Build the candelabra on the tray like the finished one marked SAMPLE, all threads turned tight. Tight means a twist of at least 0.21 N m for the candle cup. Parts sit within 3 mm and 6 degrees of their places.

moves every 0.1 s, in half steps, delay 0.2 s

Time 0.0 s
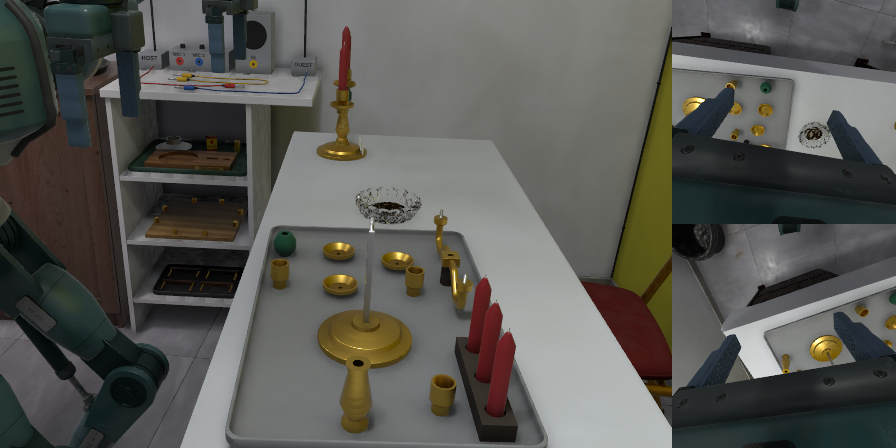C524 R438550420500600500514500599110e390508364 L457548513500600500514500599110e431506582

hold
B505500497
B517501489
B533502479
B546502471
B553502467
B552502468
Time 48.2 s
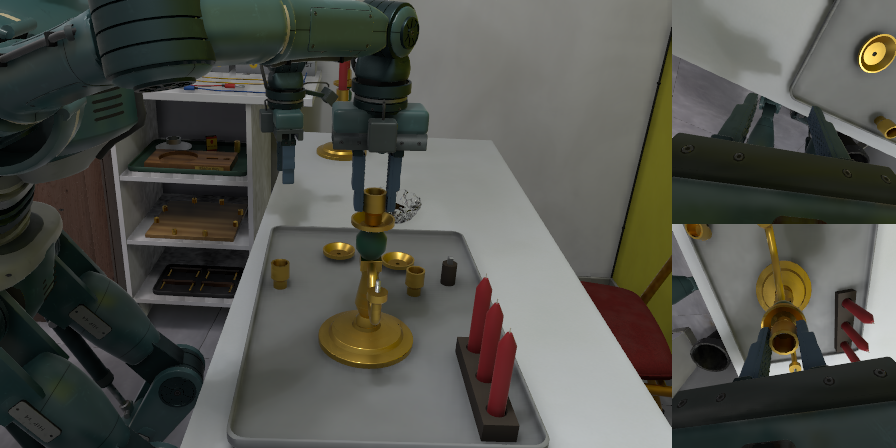C524 R513579436500600500599500485029e463517381 L478601527500600500521500402060e449524593

R500506498500608500500
R500504498502608500500e494484504
R500504498502608500500
R498504498500608500500
R498504498500608500500
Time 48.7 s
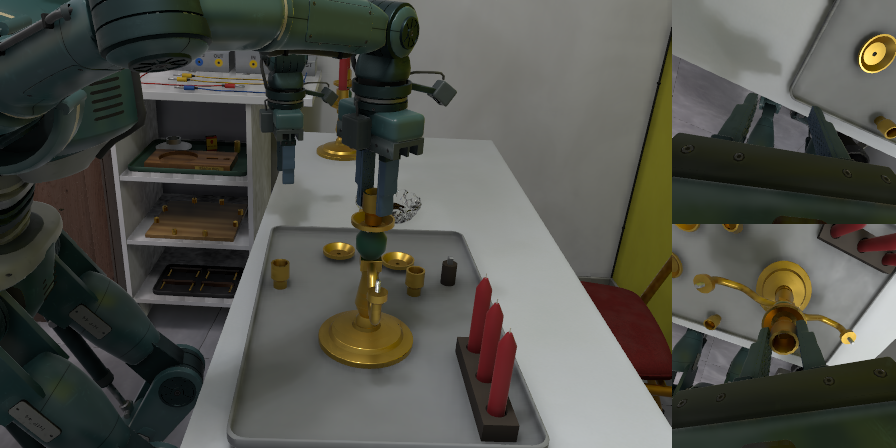C524 R513579436500600500549500413029e462513382 L478601527500600500521500402060e449524593

R498504498502608500500e496482508
R498504500502608500500
R498504500502608500500e498496500
R498504500502608500500
R498504500502608500500e500500500
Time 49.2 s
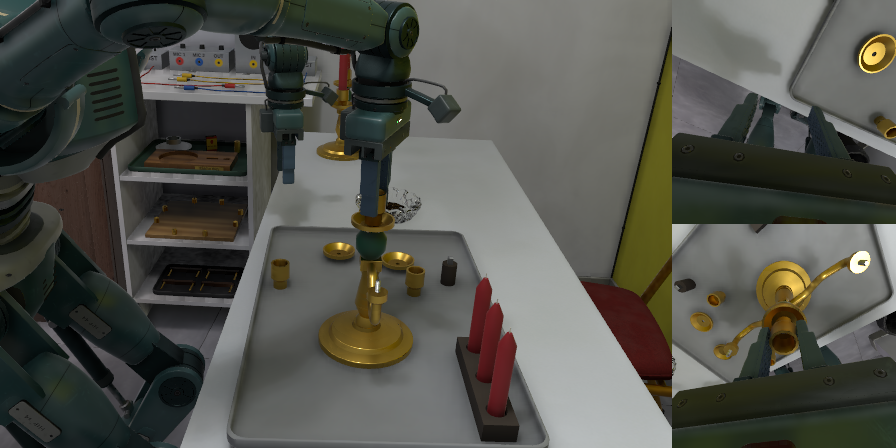C524 R513579436500600499453500412029e461508384 L478600527500600500521500402060e449524593

R498504500502608500500e500508494
R498504500502608500500
R500504500502608500500
R500504500502608500500
R500504500502600500500
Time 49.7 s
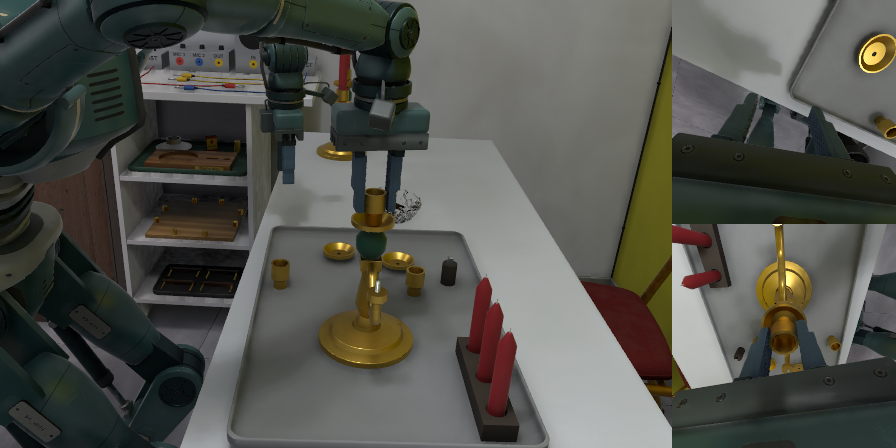C524 R513579436500600499400500503029e461508384 L478601527500600500521500402060e449524593

R500504500500564500500
hold
hold
hold
R500504500500454498510
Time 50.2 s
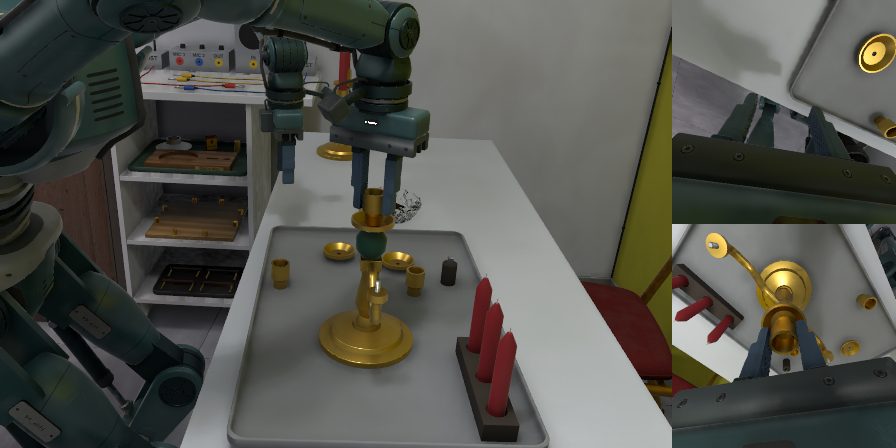C524 R513579436499600500413500549029e460506386 L478600527500600500521500402060e449524593

R500504500500408498509
R500504498500390500500e502516488
R500500500500390500500
R500498500500390500500
R500500500500390500500
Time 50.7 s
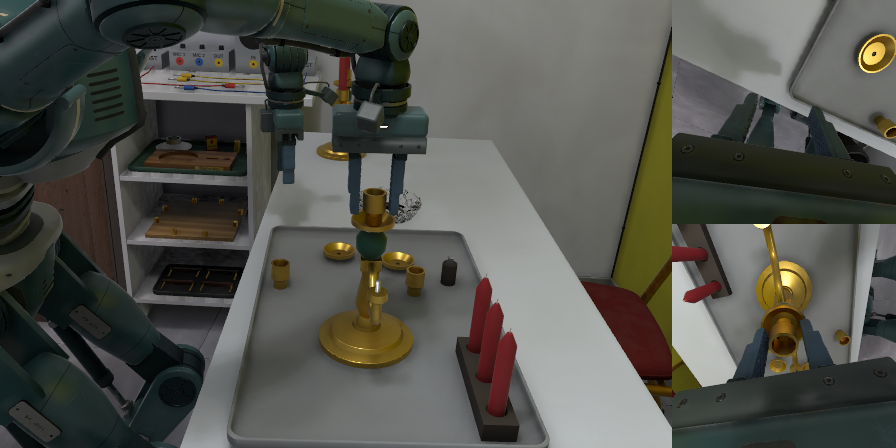C524 R513579436500600500403500476038e461509383 L478600527500600500521500402060e449524593

R500500500500388500500
R500500500500388500500e502512494
R500500500500390498500
R500500500500390498500
R500500500500390500500
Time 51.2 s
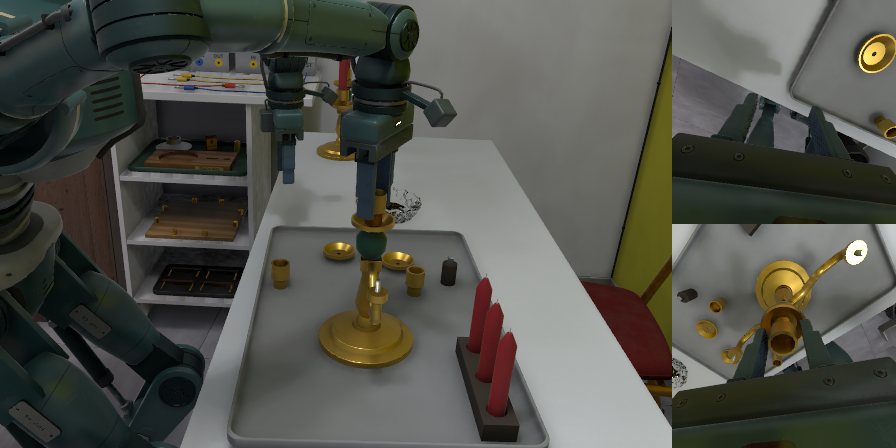C524 R513579436500600500472500404038e462514381 L478600527500600500521500402060e449524593

R500500500498390500500e502512496
R500500500500390500500
R500500500500390500500
R502500498500388500500e500508496
R500500500500388500500
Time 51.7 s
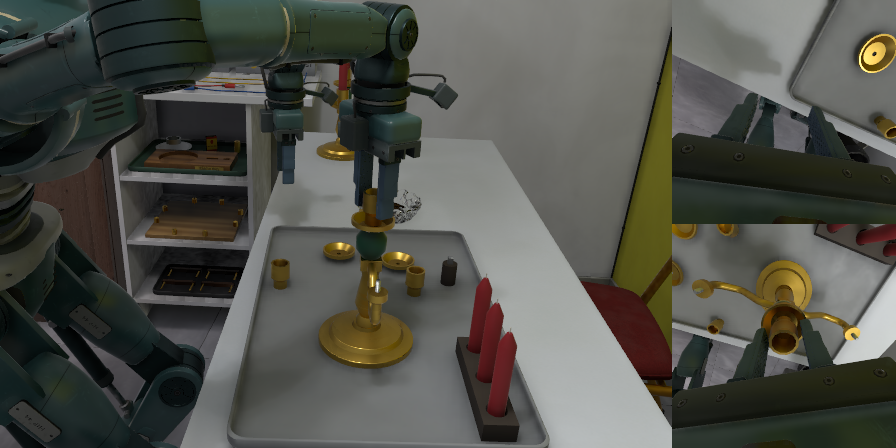C524 R513579436500600500568500427038e463518380 L478601527500600500521500402060e449524593

R500500500500390500500
R500502500500390500500
R500500500500390498500
R500500500500390498500e500506498
R500500500498388500500
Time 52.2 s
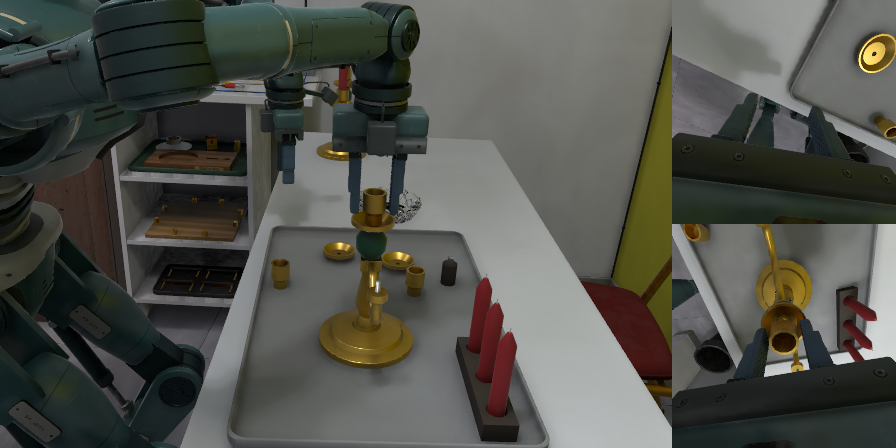C524 R513579436500600500599500512038e463521379 L478600527500600500521500402060e449524593

R500500500498390500500
R500500500500390500500
R500500500500390500500e502504500
R500500500500388500500
R500500500500390500500
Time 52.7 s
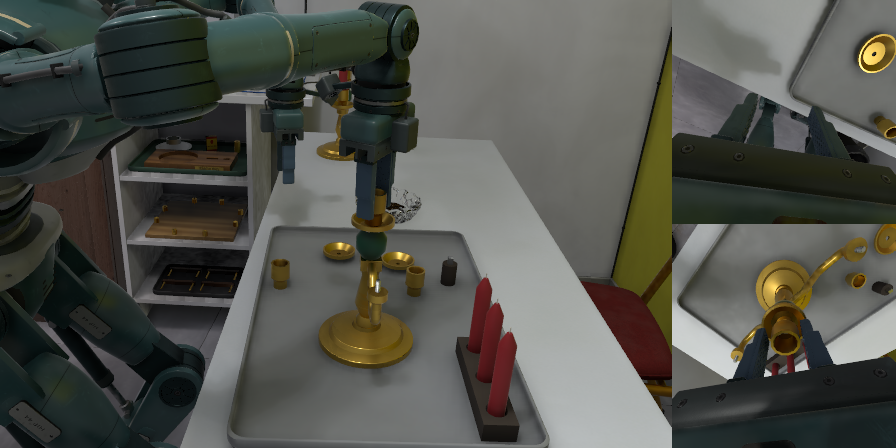C524 R513579436500600500530500595038e464524379 L478600527500600500521500402060e449524593

R500502498500390500500
R500500498498396500500e502506500
R500500500498436500500
R500500502500478500500
hold
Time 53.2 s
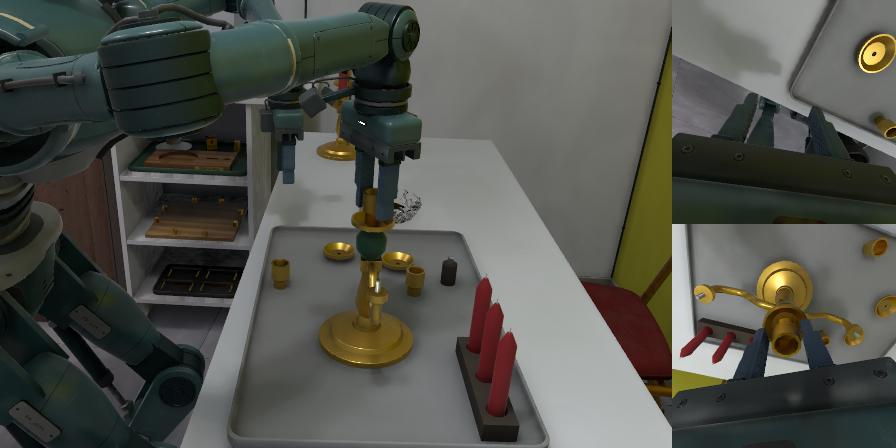C524 R513579436500600500447500585038e464526378 L478600527500600500521500402060e449524593

R500500500500500500500
hold
R500500500500508500483 L502500504
R500500500500546500500 L508496522
R500500500500588500500 L517494542500498500500
R500500498500608500500e496488500 L523496556500496500500
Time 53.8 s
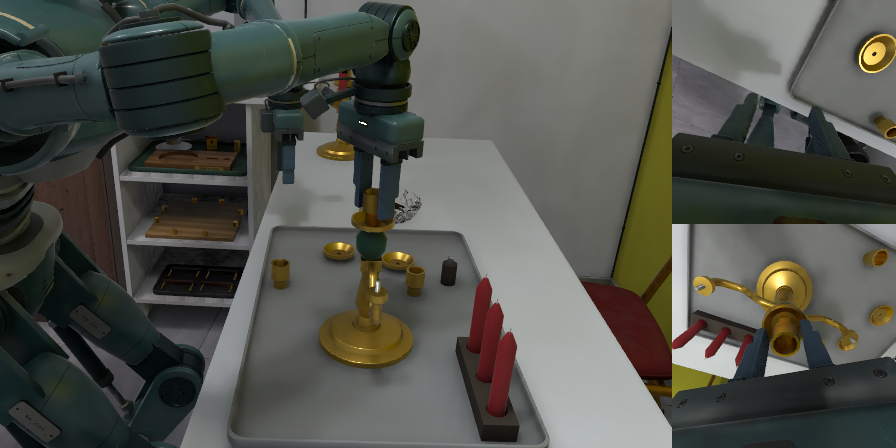C524 R513579436500600500449500586030e465526379 L479600528500600500521500402060e448525594

R502500498500610500500 L527502564500496500500
R502498498500610500500 L525504560
R502498498500612500500 L521504550500498500500
R500498498500612500500e496486500 L512504530
R500498496500610500500 L504502510502498500500
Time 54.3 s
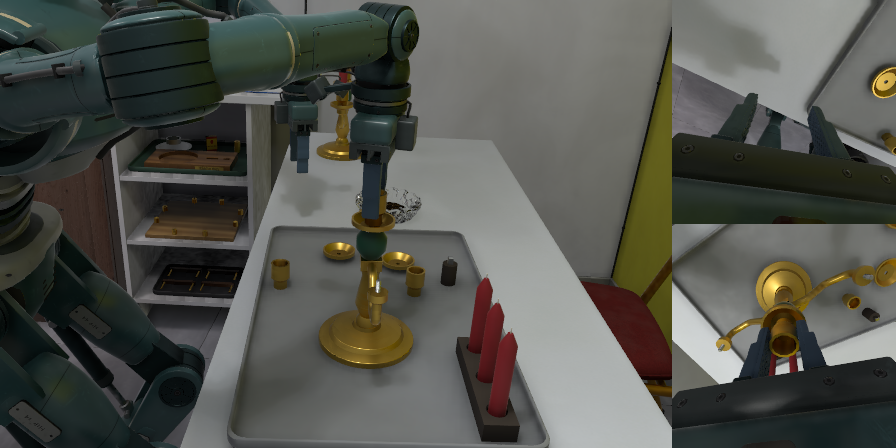C524 R513579436500600500534500594029e464524379 L485600542500600499524499403060e441527600

R500498496500610500500
R500498496500610500500e496488502
R500498496500612500500
R500498496500612500500
R500498498500612500500e496484502
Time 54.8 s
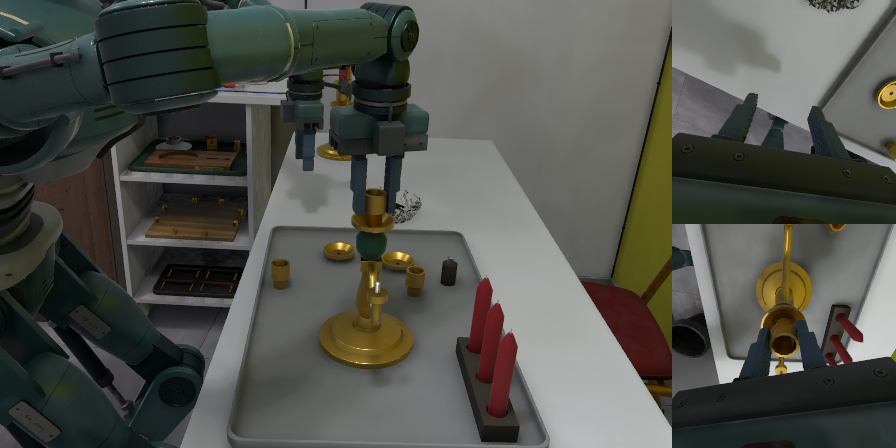C524 R513580436500600500600500508029e464521379 L486601546500600500525500403060e439528601

R500498498500610500500
R498498498500610500500
R498498498500610500500
R498498498500610500500e494484502
R498498498500610500500
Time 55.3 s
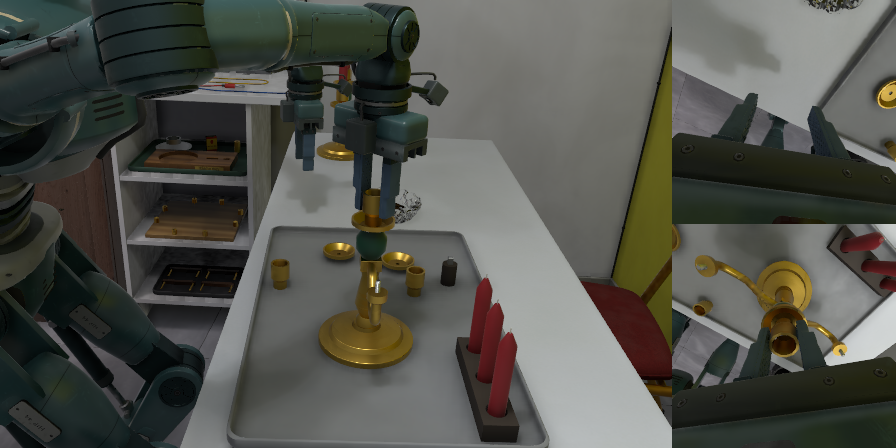C524 R513580436500600500557500418029e463518380 L486601545500600500525500403060e439528601

R498498498500610500500
R498498498500612500500e496482506
R498496500502612500500
R498496500502610500500
R498496500502610500500
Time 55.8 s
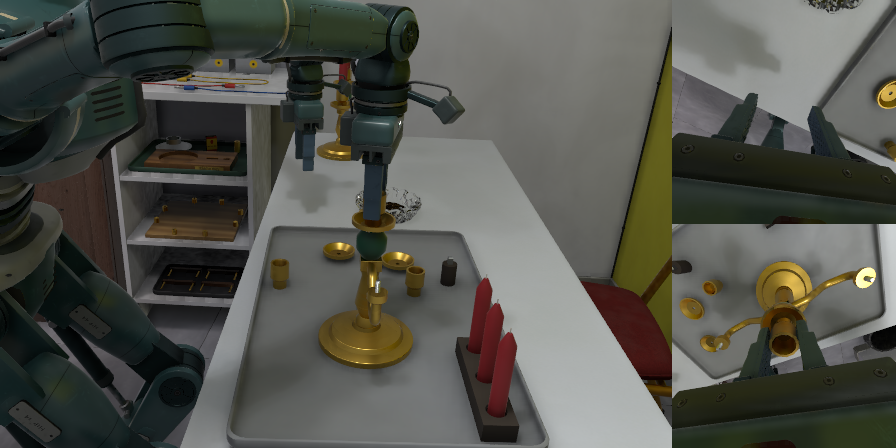C524 R513580436500600499459500409029e462513382 L486601545500600500525500403060e439528601

R498496500502610500500e494480508
R498496500502610500500
R498496500502610500500
R500496500502610500500
R500496500500602500500
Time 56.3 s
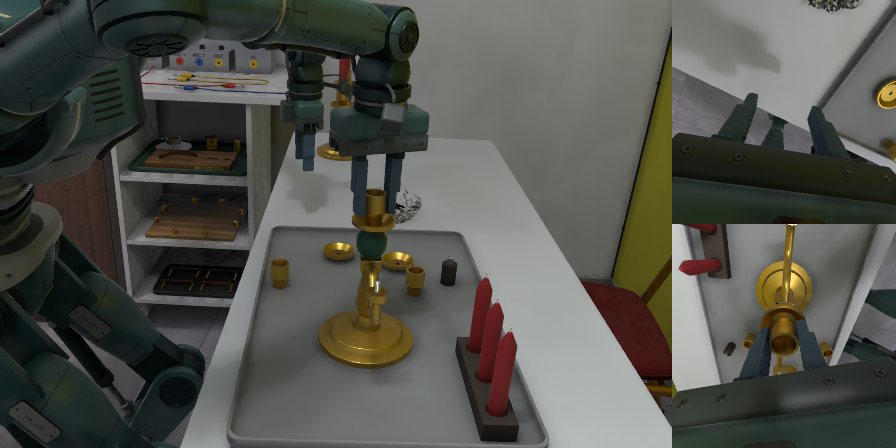C524 R513580436500600500401500489029e461509384 L486601545500600500525500403060e439528601

R500496500500564500500e496482508
R500496500500524500500
hold
hold
hold
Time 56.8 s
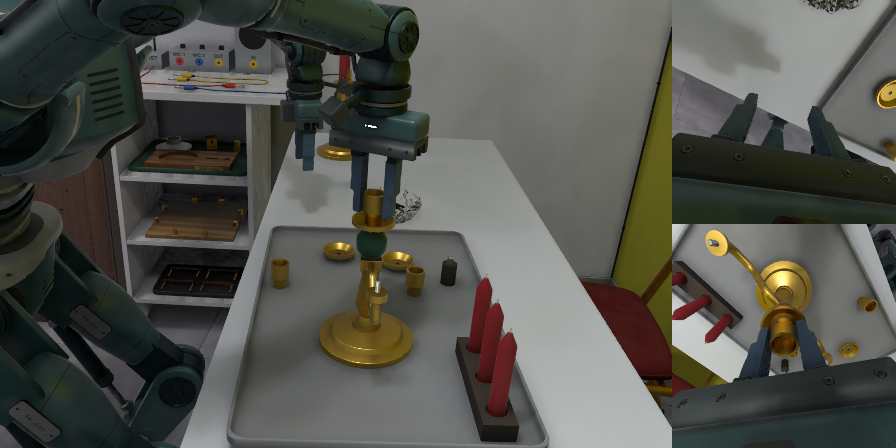C524 R513580436500600500412500547029e460506385 L486601545500600500525500403060e439528601

hold
R500494500
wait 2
R498492500500454500510
R498492500500408500508
R498498500500390500500
R500504500500390500500
R500502498500390500500e502514492
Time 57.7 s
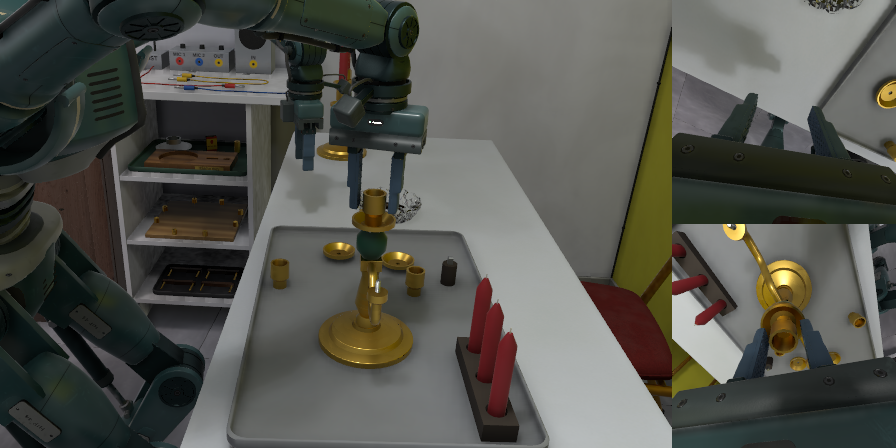C524 R513578436500600500400500505037e461509383 L486600545500600500525500403060e439528601

R500500498500388500500
R500500500500388500500
R500502500500390500500
R500502500500390498500
R500500500500390498500e502510496
